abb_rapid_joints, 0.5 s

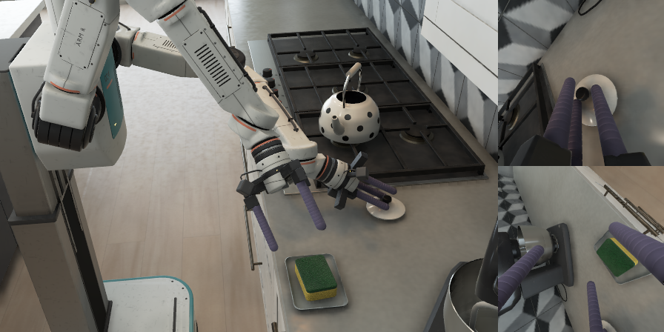R joints 159 5 -10 127 73 46 155, 541 -484 161, 32 -68 -65, -92 -7 -38, 116. L joints 80 -11 81 59 1 70 38, 788 -250 40, 87 -16 -47, -38 -81 -44, 32. Torso joints 763. Camera 393 -1215 814, 5 83 -56, 100 -9 -3
T_ROB_R: MoveAbsJ [159.2,5.4,-9.5,127.3,73.4,45.6,155.1], vmax, fine, tool0;
T_ROB_R: g_MoveTo 116.0;
T_ROB_L: MoveAbsJ [79.6,-10.7,80.7,59.4,1.1,69.7,38.0], vmax, fine, tool0;
T_ROB_L: g_MoveTo 31.6;
Set_torso [763.1];

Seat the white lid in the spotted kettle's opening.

T_ROB_R: MoveAbsJ [159.1,5.4,-9.5,127.2,73.4,45.6,155.0], vmax, fine, tool0;
T_ROB_L: MoveAbsJ [79.3,-10.6,80.7,59.4,1.2,69.5,38.1], vmax, fine, tool0;
T_ROB_L: g_MoveTo 20.7;
